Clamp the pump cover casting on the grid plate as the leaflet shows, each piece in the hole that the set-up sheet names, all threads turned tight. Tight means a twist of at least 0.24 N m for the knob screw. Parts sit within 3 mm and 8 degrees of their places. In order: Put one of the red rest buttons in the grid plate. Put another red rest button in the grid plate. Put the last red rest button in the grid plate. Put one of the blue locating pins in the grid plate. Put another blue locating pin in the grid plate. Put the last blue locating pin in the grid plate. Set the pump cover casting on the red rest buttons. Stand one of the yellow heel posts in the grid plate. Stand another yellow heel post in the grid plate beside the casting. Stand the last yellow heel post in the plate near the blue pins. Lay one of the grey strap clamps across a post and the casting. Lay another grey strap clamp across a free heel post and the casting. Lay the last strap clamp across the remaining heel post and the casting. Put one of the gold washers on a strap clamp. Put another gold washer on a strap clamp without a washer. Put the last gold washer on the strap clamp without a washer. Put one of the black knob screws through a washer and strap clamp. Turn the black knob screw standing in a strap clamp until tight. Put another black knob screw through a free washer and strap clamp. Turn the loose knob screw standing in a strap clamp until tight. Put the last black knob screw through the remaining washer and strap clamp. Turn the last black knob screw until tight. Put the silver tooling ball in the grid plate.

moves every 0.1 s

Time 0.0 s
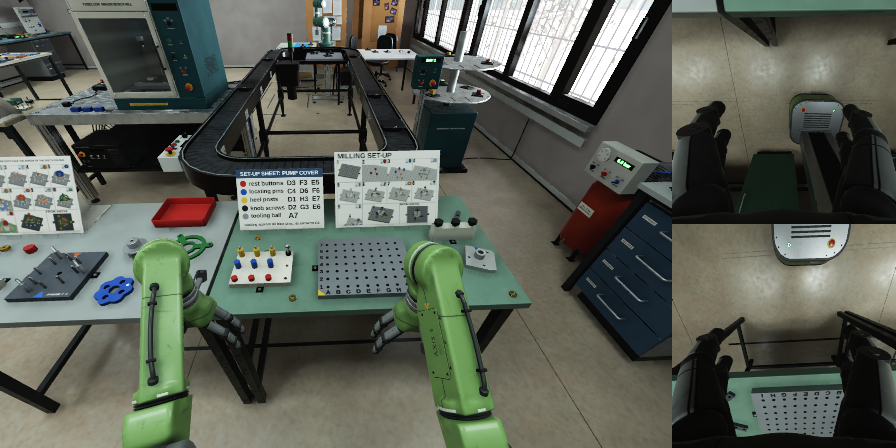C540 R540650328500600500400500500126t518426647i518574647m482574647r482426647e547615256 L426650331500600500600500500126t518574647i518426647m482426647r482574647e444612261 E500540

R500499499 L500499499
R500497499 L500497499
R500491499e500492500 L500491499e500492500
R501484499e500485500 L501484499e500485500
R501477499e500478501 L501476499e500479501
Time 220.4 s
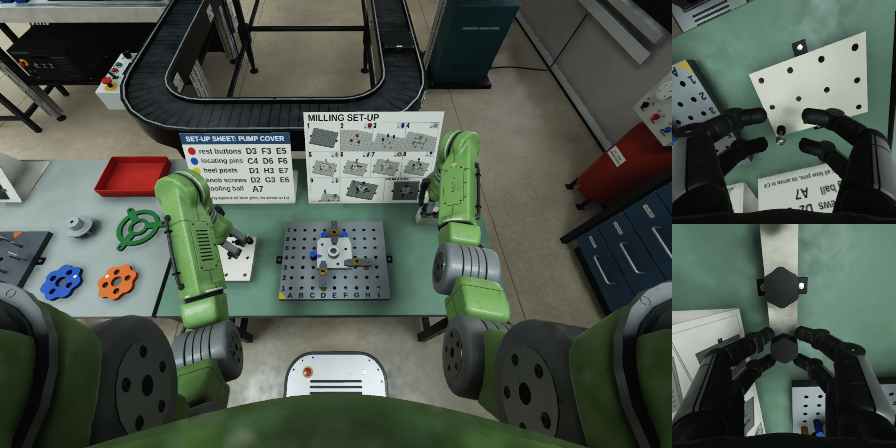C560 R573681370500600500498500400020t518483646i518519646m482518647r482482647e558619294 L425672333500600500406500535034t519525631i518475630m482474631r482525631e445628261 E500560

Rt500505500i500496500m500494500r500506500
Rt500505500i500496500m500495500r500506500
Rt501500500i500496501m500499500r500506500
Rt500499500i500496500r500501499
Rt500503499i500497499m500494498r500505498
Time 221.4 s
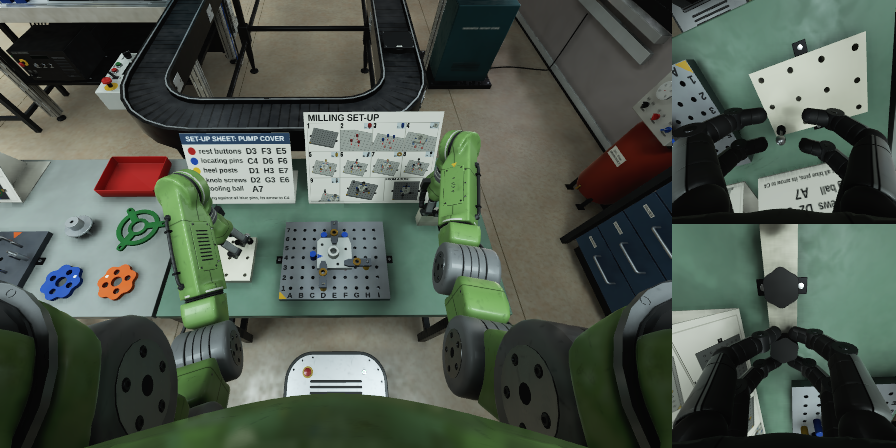C560 R573680370500600500498500400007t520490646i518513646m482511646r482490646e558619294 L425672333500600500406500535034t519525631i518475630m482474631r482525631e445628261 E500560

R500466499t499508497i500487495m500488495r500512495
R500452498i500486494r500513494
R498443497500498500500t499510495i500485493m500486493r500515492
R494440495500494500500t498512494i500483492m500484492r500518491
R485450488499483500500i500482492m500483492
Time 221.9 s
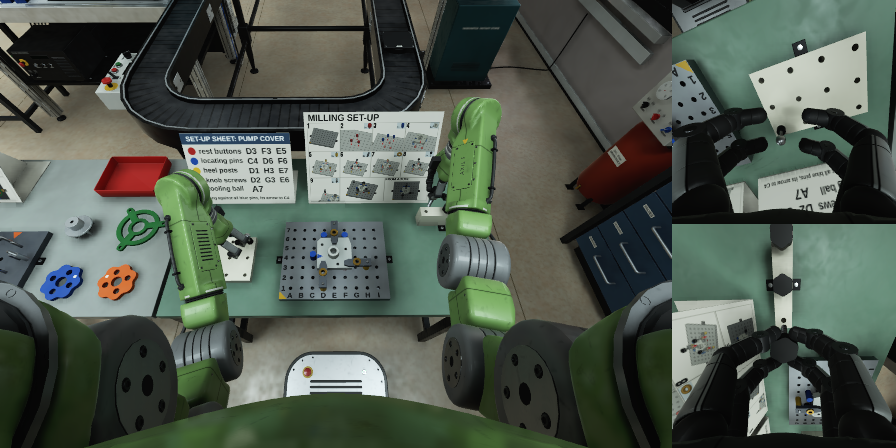C560 R572655369500600501502501400007t520490646i518513646m482511646r482490646e558610294 L425672333500600500406500535034t519525631i518475630m482474631r482525631e445628261 E500560

R472467478499468500500
R462485471499457500500
R459499468499452500500
R459506467499451500500
R459509467499451500500
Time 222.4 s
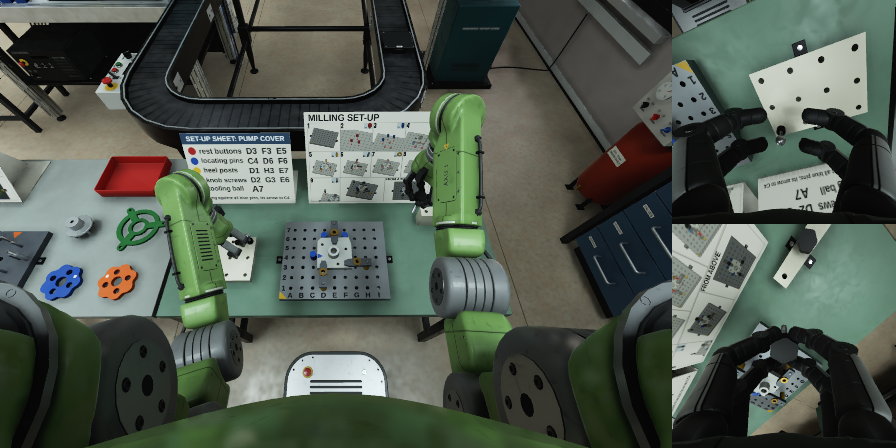C560 R556648357500600501562501422007t519490646i518513646m482510646r482490646e550607281 L425672333500600500406500535034t519525631i518475630m482474631r482525631e446628261 E500560

R459510468499451500500
R459510468499451500500e490510473
R459510468499451500500e491514476
R459510467499452500500e493511476
R459509468499452501500
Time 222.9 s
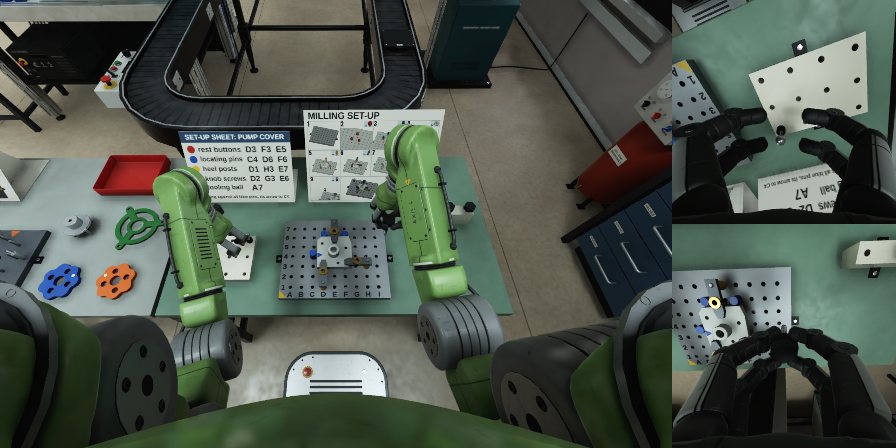C560 R532651339501600501600499508007t519490646i518513646m482510646r482490646e545610266 L425670333500600500406500535034t519525631i518475630m482474631r482525631e446627261 E500560

R460509468499453501500e496506480 Le500490498
R465509472499458501500
R473507478499468501500
R484505486499480501500
R493501494500491501500
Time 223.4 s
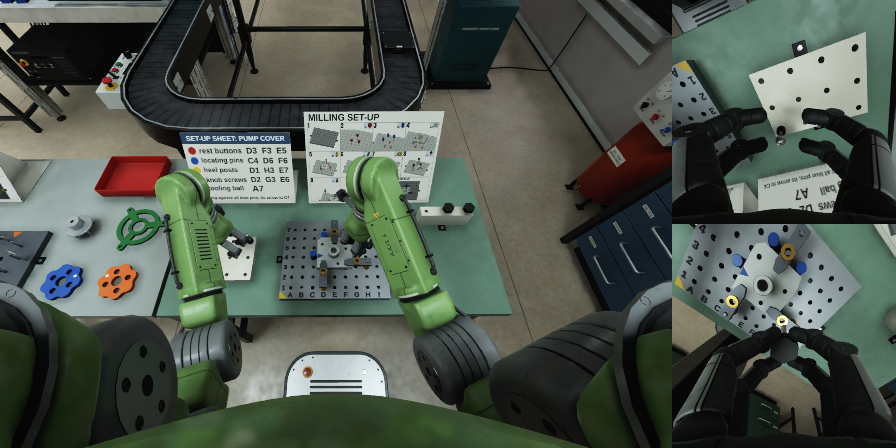C560 R515657328500600500574500567007t519490646i518513646m482510646r482490646e544613258 L425672333500600500406500535034t519525631i518475630m482474631r482525631e446626261 E500560

R499500498t498510495i501485493m501486494r501515493
Rt498508497i501488495m501489496r501512495
Ri501488495m501489496r501512495
Ri501487495m501488495r501512495
Ri501487495m501488495r501512495
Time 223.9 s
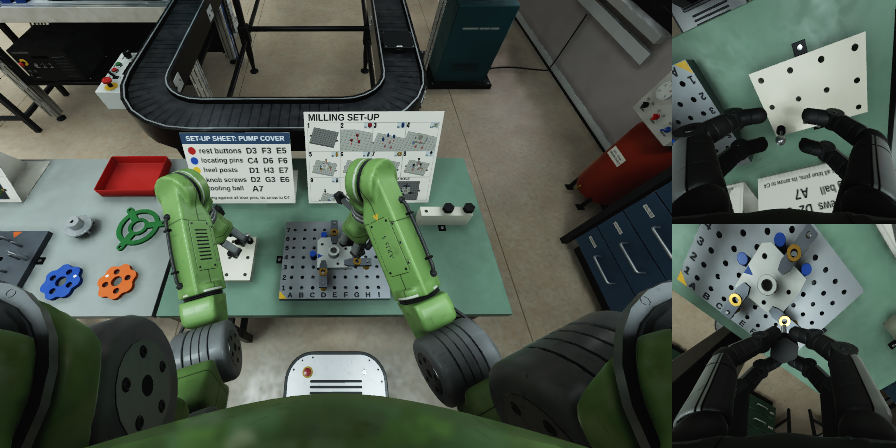C560 R515657327499600500573500569008t519489646i518513646m482511646r482490646e544613258 L425672333500600500406500535034t519525631i518475630m482474631r482525631e446626261 E500560

Ri501487495m501488495r501512495
Ri501487495m501488495r501512495
Ri501487495m501488495r501512495
Ri501487495m501488495r501512495
Ri501487495m501488495r501512495
Ri501487495m501488495r501512495
Ri501487495m502488495r502512495
R501504499i502487495m502488495r502512495
R501511499t498509496i502487495m502488495r502512495
R501516499i502487495m502488495r502512495
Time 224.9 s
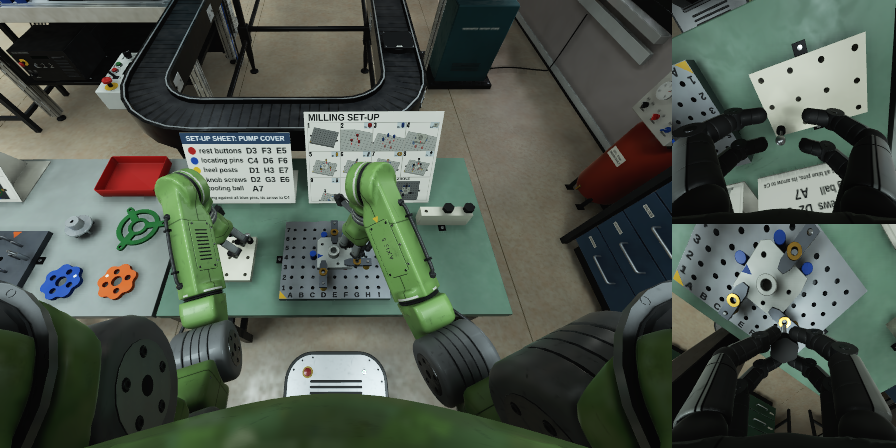C560 R515660327499600500573500569008t519490646i518513646m482511646r482490646e544614257 L425672333500600500406500535034t519525631i518475630m482474631r482525631e446626261 E500560

R500517499i502487495m502488495r502512495
R500514499i502487495m502488495r502512495
R501510499i502487495m502488495r502512495
R501507499500500500500i502487495m502488495r502512495
R500507499i502487495m502488495r502512495
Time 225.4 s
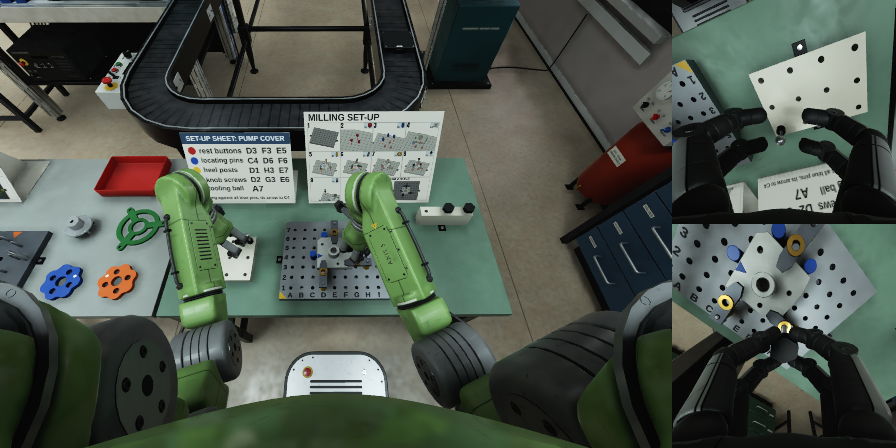C560 R515667327500600500573500569008t519490646i518513646m482511646r482490646e544617257 L425672333500600500406500535034t519525631i518475630m482474631r482525631e446626261 E500560

R500505499i502487495m502488495r502512495
R500502499i502487495m502488495r502512495
Ri502487495m502488495r502512495
Ri502487495m502488495r502512495
Ri502487495m502488495r502512495
R501502499i502487495m502488495r502512495
R501507499i502487495m502488495r502512495
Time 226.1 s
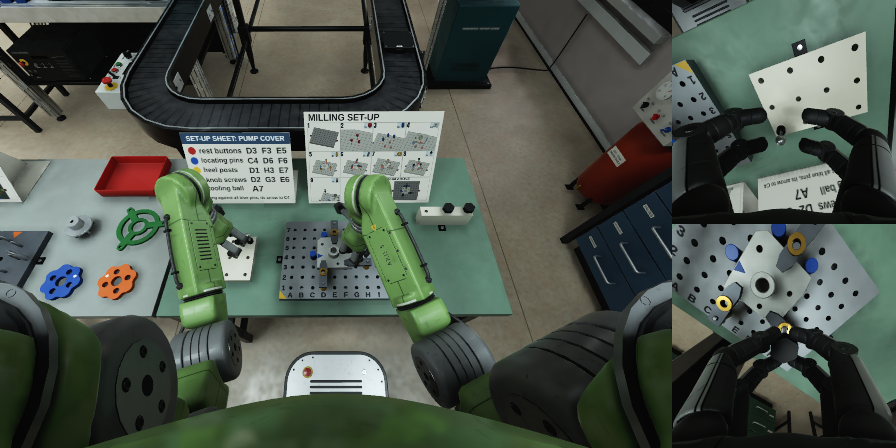C560 R515668327500600500573500569008t519490646i518513646m482511646r482490646e544618257 L425672333500600500406500535034t519525631i518475630m482474631r482525631e446626261 E500560

R500512499i502487495m502488495r502512495
R500514499i502487495m502488495r502512495
R501514499i502487495m502488495r502512495
R501512499i502487495m502488495r502512495
R500509499i502487495m502488495r502512495
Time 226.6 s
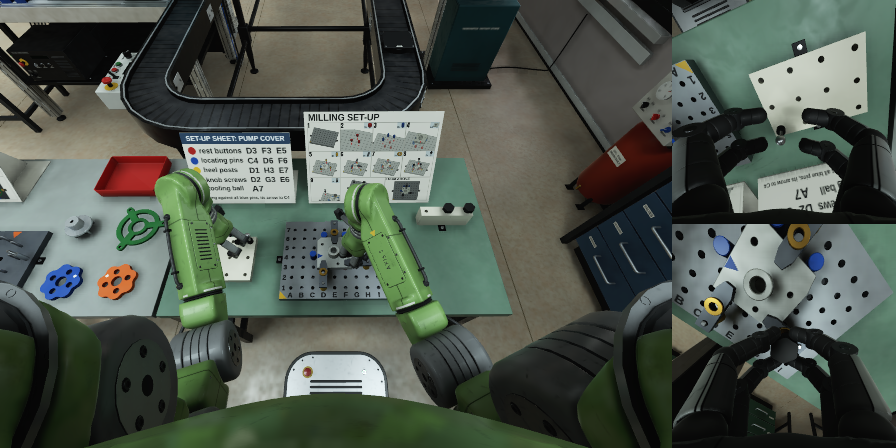C560 R515675327500600500573501568008t519490646i518513646m482511646r482490646e544621256 L425672333500600500406500535034t519525631i518475630m482474631r482525631e446626261 E500560

R500506499i502487495m502488495r502512495
R501505499i502487495m502488495r502512495
R501504499i502487495m502488495r502512495
R500503499i502487495m502488495r502512495
Rt498510495i502487494m502488494r502513494
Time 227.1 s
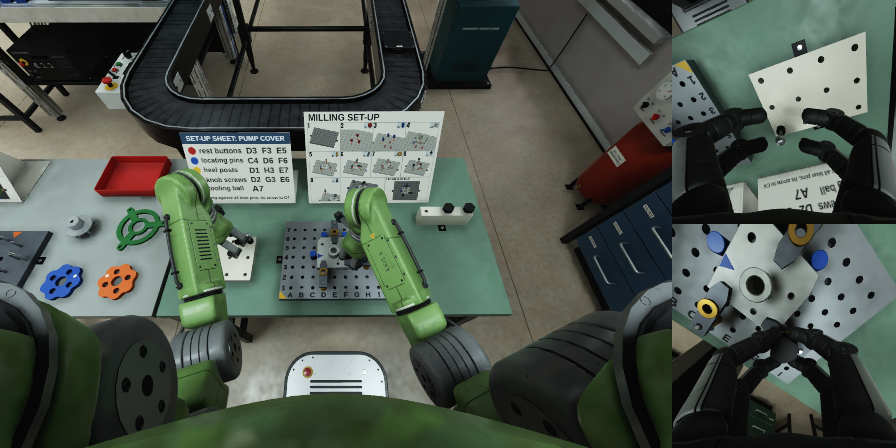C560 R515678327500600500573500568008t519490646i518513646m482511646r482490646e544622256 L425672333500600500406500535034t519525631i518475630m482474631r482525631e446626261 E500560

Rt498511495i502485494m502486494r502515493
Rt498513494i502483493m502484493r502517492
Rt498511495i502485494m502486494r502515493
R501500499500513500500t498514493i502481491m502482491r502519491
R501500499500536500500i502481491m502481491r502519491
R501500499500552500500i502481491m502481491r502519491
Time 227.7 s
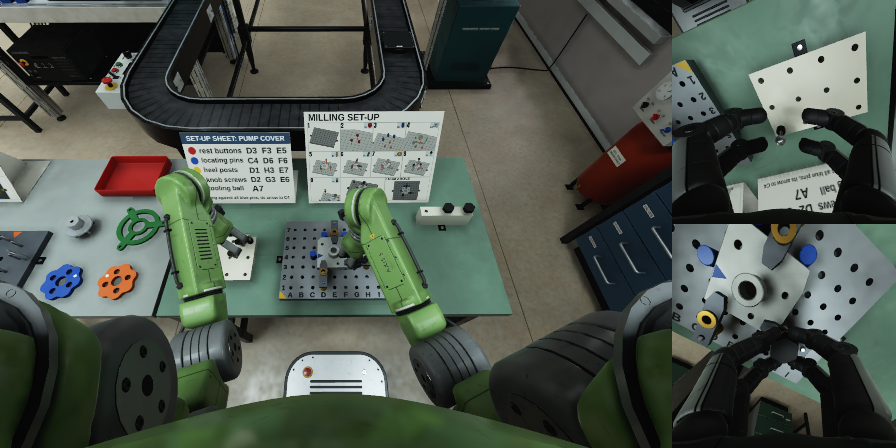C560 R515678327499600500587501549007t519490646i518513645m482511646r482490646e545623256 L425672333500600500406500535034t519525631i518475630m482474631r482525631e446626261 E500560

R501500499500557500500i502481491m502481491r502519491
R501500499500558500500i502481492m502482492r502519491
R501500499500559500500i502481492m502482492r502519491
R501500499500558499500i502481492m502482492r502519491
R501500499500558499500i502482492m502482492r502519491
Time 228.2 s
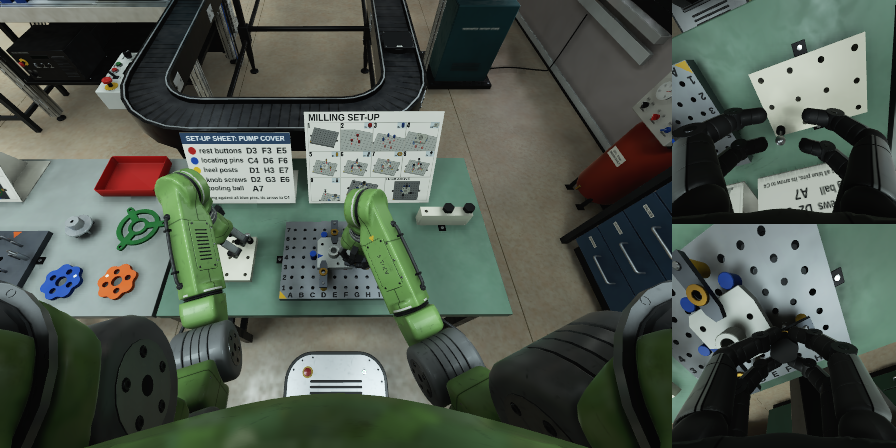C560 R515678327500600500585500448006t519490646i518513646m482511646r482490646e544628257 L425672333500600500406500535034t519525631i518475630m482474631r482525631e446626261 E500560

R501500499500559500500i502482492m502482492r502519491
R501500499500559500500i502481492m502482492r502519491
R501500499500558500500i502481491m502482491r502519491
R501500499500558500500i502481491m502482491r502519491
R501500499500559500500i502481491m502482491r502519491
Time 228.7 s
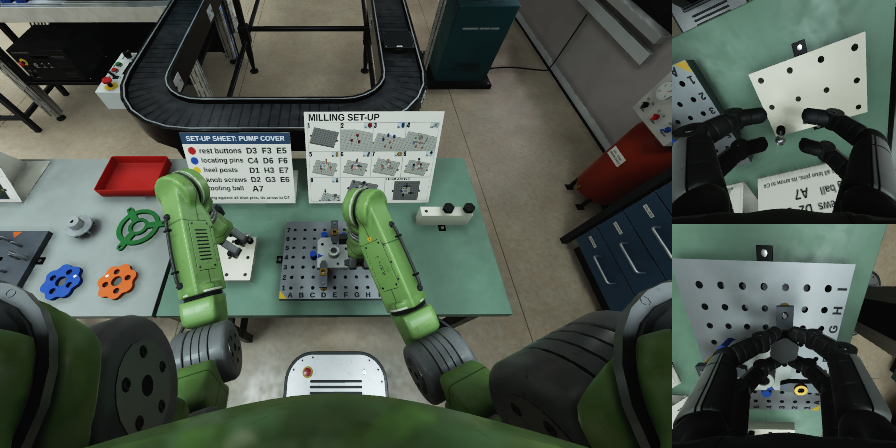C560 R515678327500600500494500400006t519490646i518513646m482511646r482491646e544632257 L425672333500600500406500535034t519525631i518475630m482474631r482525631e446626261 E500560

R501500499500559500500i502481492m502482492r502519491
R501500499500558500500t498514493i502482492m502482492r502519491
R501500499500558500500i502482492m503482492r502519491
R501500498500559500500i503481492m503482492r503519491
R501500498500559500500i503481491m503481491r503519491
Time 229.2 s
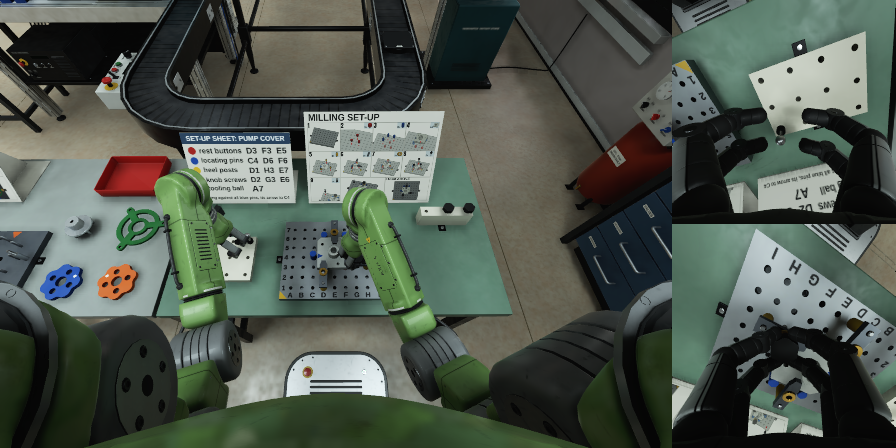C560 R515678327500600500409500458006t519490646i518513646m482511646r482491646e543635258 L425672333500600500406500535034t519525631i518475630m482474631r482525631e446626261 E500560

R501500499500558500500i503481491m503481491r503519491
R501500499500558500500i503481491m503481491r503519491
R500500499500558500500i503481491m503481491r503519491
R500500499500559500500i503481491m503481491r503518491
R500500499500559500500i503482492m503482492r503519491
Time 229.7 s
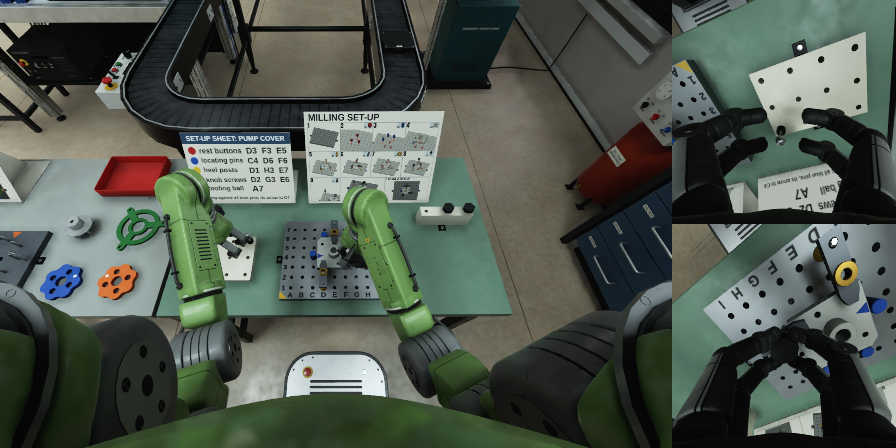C560 R515678327500600500420500560006t519490646i518512646m482511646r482491646e543638259 L425672333500600500406500535034t519525631i518475630m482474631r482525631e446626261 E500560

R500500499500558500500i503482492m503481492r503519491
R500500499500558500500i503482492m503481492r503519491
R501500499500558500500i503482492m503481492r503519491
R501500499500558500500i503482492m503481491r503519491
R501500499501558500500i503482492m503481491r503519491
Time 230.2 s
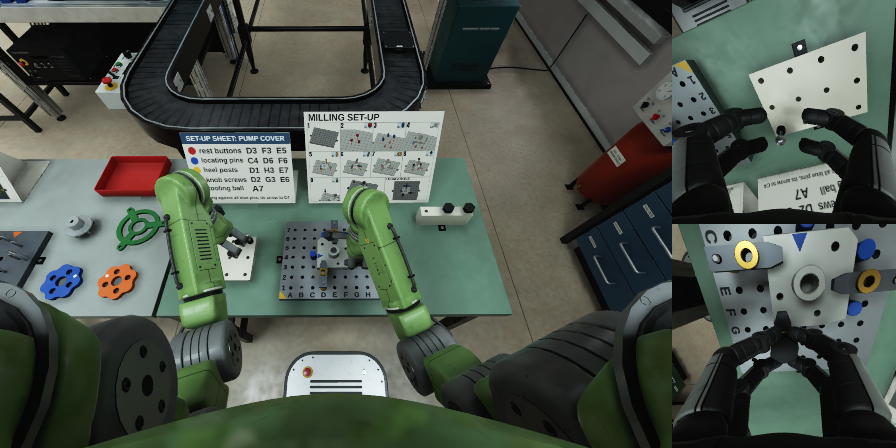C560 R515678327500600499515501599006t519490646i518513646m482511646r482491646e543641260 L425672333500600500406500535034t519525631i518475630m482474631r482525631e446626261 E500560

R501500499501546500500i503482492m503482491r503519491
R501500499500523500500i503482492m503482491r503519491
Ri503482492m503482491r503519491
Ri503482492m503482492r503519491
Ri503482492m503482492r503519491
R501500499500500500500t499507497i502490496m502490496r502510496
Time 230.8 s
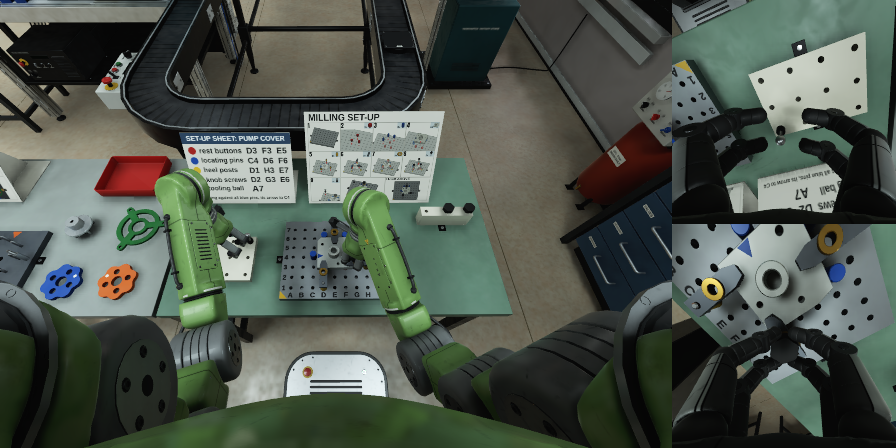C560 R515678327500600500554500584006t519490646i518513646m482511646r482491646e543642260 L425672333500600500406500535034t519525631i518475630m482474631r482525631e446626261 E500560

R501500499500501500500t500499500i500499500m500499500r500501500
Ri500501500m500501500r500499500
Rt500499500i500501500m500502500r500499500
R500501499500498500500t499498500i500502500m500502500r500498500
R500501499500493500500t499497500i500502500m500503500r500497500
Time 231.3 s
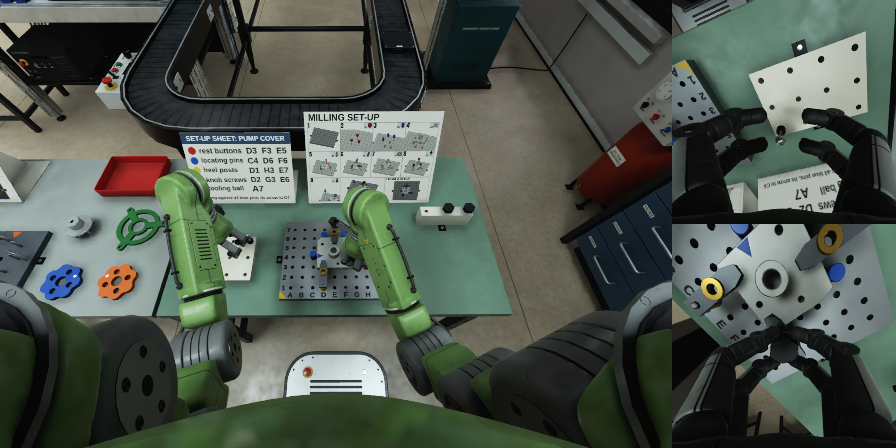C560 R515679327500600500553500585012t519487646i518516646m482513646r482488646e543642260 L425672333500600500406500535034t519525631i518475630m482474631r482525631e446626261 E500560

R500500499500479500500t499492500i500507500m500508500r500491500
R500500499500460500500t499492500i500508500m500509500r500490500
R500500499500446500500t499492500i500506500m500506500r500490500
R501499499500441500500t500498500i500501500m500502500r500497500
R501499499500441500500i500498500
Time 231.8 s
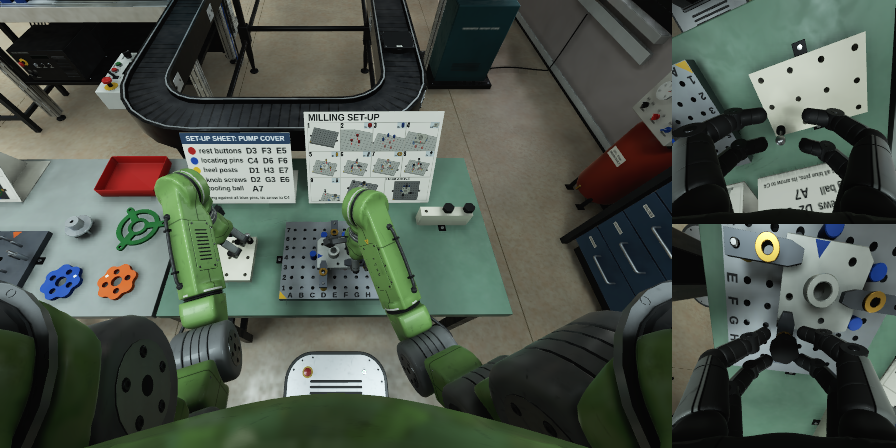C560 R515679327500600500472500596028t518478646i518522646m482521646r482478646e543640260 L425672333500600500406500535034t519525631i518475630m482474631r482525631e446626261 E500560

R501499499500441500500r500502500
R500500499500441500500
R500500500500441500500
R500500499500441500500
R501499499500440501500
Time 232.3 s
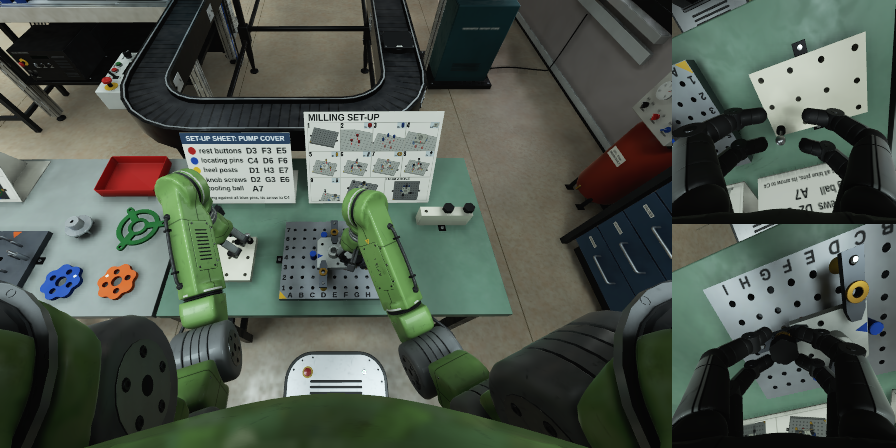C560 R515679327500600500402500519025t519479646i518520646m482521646r482480646e543638259 L425672333500600500406500535034t519525631i518475630m482474631r482525631e446626261 E500560

R501499499500440501500
R501499499500441500500
R501499499500441500500
R500500499500441500500
R500500499501441500500
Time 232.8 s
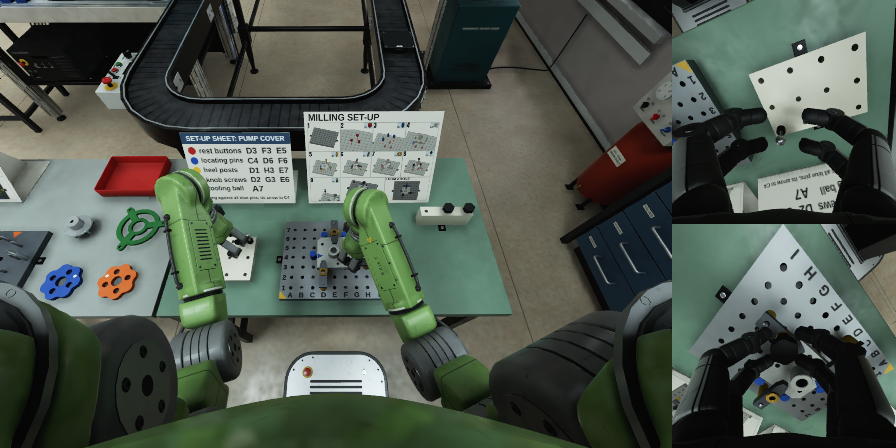C560 R515679327500600500439500421025t519479646i518520646m482521646r482480646e544635258 L425672333500600500406500535034t519525631i518475630m482474631r482525631e446626261 E500560

R500499499501441500500
R501499499500440500500
R501500499500440500500
R500500499500441500500
R500499499500441500500
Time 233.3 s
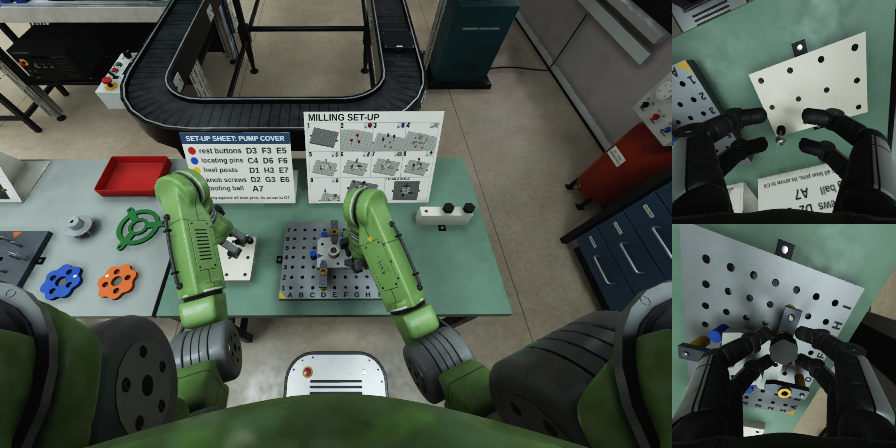C560 R515679327500600500532500405025t519479646i518520646m482521646r482480646e544632258 L425672333500600500406500535034t519525631i518475630m482474631r482525631e446626261 E500560

R500499499500441500500
R501500499500441500500
R501499499500440501500
R501499499500440501500
R500499499500441500500
